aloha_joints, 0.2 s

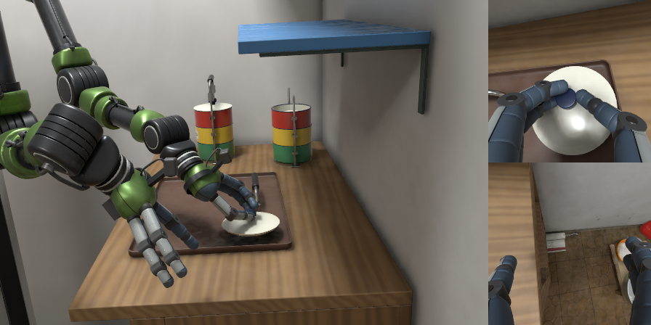R joints 61 -2 109 44 -107 39, 390 -537 119, 53 -30 -79, -22 -95 21, 126, tips 0 -75 146, 12 74 147, -12 74 147. L joints -55 23 62 2 -34 106, 535 -276 61, 76 -4 -64, -24 -94 -23, 13, tips 0 15 144, 12 -10 144, -12 -20 147. Torso joints 683. Base. Camera 393 -1177 467, 14 94 -31, 98 -17 -5
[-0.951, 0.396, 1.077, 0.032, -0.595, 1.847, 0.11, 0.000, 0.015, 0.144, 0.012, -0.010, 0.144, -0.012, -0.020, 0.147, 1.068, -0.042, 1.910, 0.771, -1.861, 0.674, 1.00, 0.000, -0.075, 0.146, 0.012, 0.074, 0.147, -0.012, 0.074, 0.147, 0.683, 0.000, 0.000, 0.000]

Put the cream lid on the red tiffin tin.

[-0.952, 0.391, 1.106, 0.029, -0.618, 1.850, 0.00, 0.000, 0.007, 0.141, 0.012, -0.010, 0.144, -0.012, -0.008, 0.143, 1.068, -0.042, 1.910, 0.771, -1.860, 0.674, 1.00, 0.000, -0.075, 0.146, 0.012, 0.074, 0.147, -0.012, 0.074, 0.147, 0.683, 0.000, 0.000, 0.000]
